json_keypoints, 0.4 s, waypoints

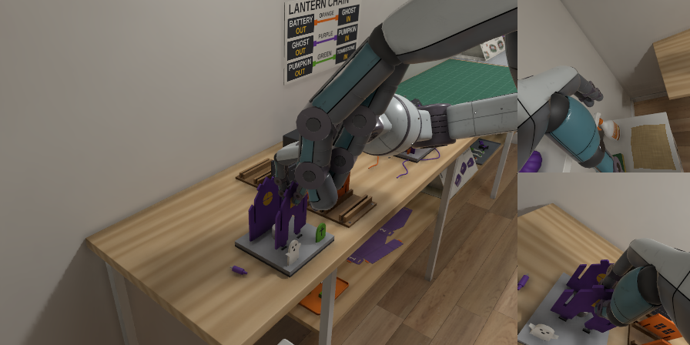R 758 -19 149, 8 -4 -100, 93 -36 9, 0, tips 21 47 153, 31 66 154, 6 68 154. L 504 545 525, 0 0 -100, -100 0 0, 119, tips 21 14 152, 30 -130 154, 6 -130 154. Base. Camera 528 810 667, 31 -83 -47, -94 -34 -2
{"right": {"points": [748.0, -14.7, 269.0, 748.8, -15.6, 148.6, 767.3, -22.8, 150.4], "thumb": [21.1, 46.6, 153.0], "index": [30.7, 65.5, 154.4], "middle": [5.7, 68.0, 153.8]}, "left": {"points": [503.7, 544.9, 644.5, 434.1, 544.9, 524.6, 573.1, 544.8, 524.4], "thumb": [21.4, 13.5, 151.9], "index": [29.9, -129.6, 153.6], "middle": [5.8, -130.1, 154.5]}, "base": [0.0, 0.0, 0.000]}

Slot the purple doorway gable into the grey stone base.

{"right": {"points": [749.2, -16.0, 263.4, 748.0, -16.1, 143.0, 766.1, -24.6, 144.5], "thumb": [22.2, 63.8, 146.9], "index": [29.4, 52.3, 148.6], "middle": [6.0, 62.8, 151.4]}, "left": {"points": [503.6, 545.1, 644.5, 434.0, 545.1, 524.6, 573.0, 545.0, 524.4]}}
